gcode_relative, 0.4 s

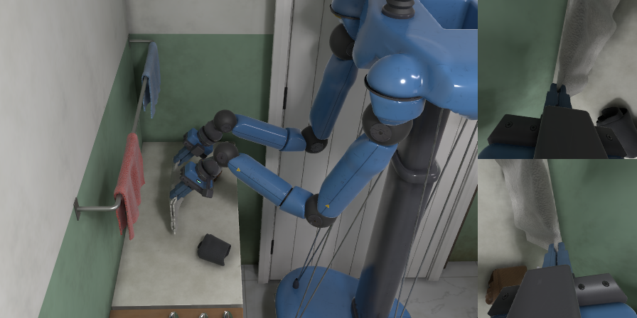R 609 -179 943, 71 -1 -71, 71 0 71, 7. L 609 0 944, 71 0 -71, -71 0 -71, 5. Base. Camera 475 1187 2014, -4 -79 -62, -100 4 2

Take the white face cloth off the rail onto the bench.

T1 G91 G1 X-22.1 Y0.1 Z-29.9 A0.2 B-0.7 C0.0 S5.9
T2 G91 G1 X-21.4 Y0.2 Z-30.7 A-0.2 B-0.5 C0.0 S5.1
